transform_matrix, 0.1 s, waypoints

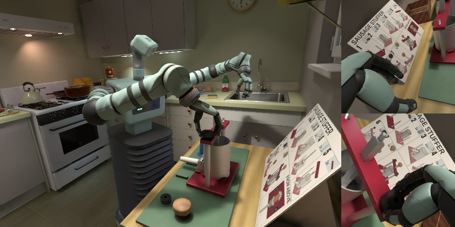R 634 -123 221, 0 -1 -100, 74 68 -1, 27, tips 12 19 104, 18 59 105, 4 59 105. L 508 300 262, -15 -31 -94, -91 42 0, 39, tips 13 -13 104, 18 -65 106, 4 -65 105. Base. Camera 976 -551 448, -74 61 -28, 65 76 -6
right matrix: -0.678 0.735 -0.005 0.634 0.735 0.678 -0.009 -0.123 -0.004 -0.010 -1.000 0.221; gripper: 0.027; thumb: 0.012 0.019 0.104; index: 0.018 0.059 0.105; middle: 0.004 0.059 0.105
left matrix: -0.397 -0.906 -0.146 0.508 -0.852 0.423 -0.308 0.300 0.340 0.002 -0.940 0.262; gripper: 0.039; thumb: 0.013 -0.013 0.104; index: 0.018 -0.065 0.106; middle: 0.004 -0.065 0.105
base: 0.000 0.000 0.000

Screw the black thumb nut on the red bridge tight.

right matrix: -0.290 0.957 -0.007 0.635 0.957 0.290 -0.002 -0.122 0.000 -0.007 -1.000 0.222; gripper: 0.013; thumb: 0.014 0.028 0.103; index: 0.017 0.053 0.104; middle: 0.004 0.056 0.104
left matrix: -0.397 -0.906 -0.146 0.509 -0.852 0.423 -0.308 0.301 0.341 0.002 -0.940 0.261; gripper: 0.040; index: 0.018 -0.066 0.106; middle: 0.004 -0.066 0.105
